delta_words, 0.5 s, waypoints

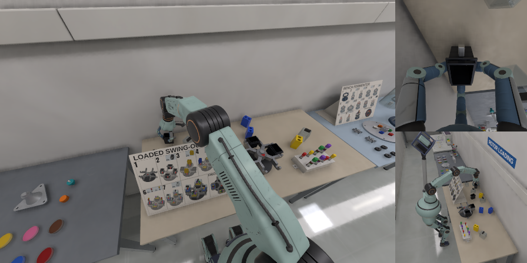R -193 629 552, -19 98 -1, -44 -9 -89, 47, tips 0 -32 146, 27 16 146, -27 16 146. Base. Camera 683, 0 73 69, 100 0 0

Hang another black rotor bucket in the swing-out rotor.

R right 10 up 57 near 2 tipaway 0 close 15t500505499i494496498m506497498 B500500500
